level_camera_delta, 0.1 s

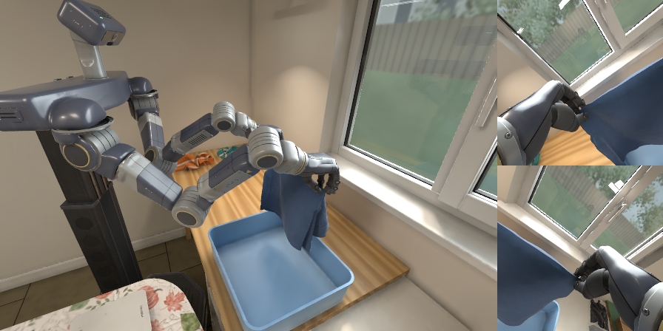R 194 334 520, 35 92 16, 84 -38 38, 1, tips 11 33 124, 21 49 125, 1 50 127, -13 47 122, -28 49 110. L 101 333 727, 34 92 16, -84 38 -38, 1, tips 18 -37 124, 23 -54 126, 4 -51 126, -13 -47 121, -27 -49 109. Base. Camera 1542, 0 46 89, 100 0 0

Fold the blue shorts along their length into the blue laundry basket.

R526498507502500495499t507531487i498483491m503488493r500499500l500501500 L526498506502500494499t500471487i497516493m501511494r500499500l500500500 B500500500
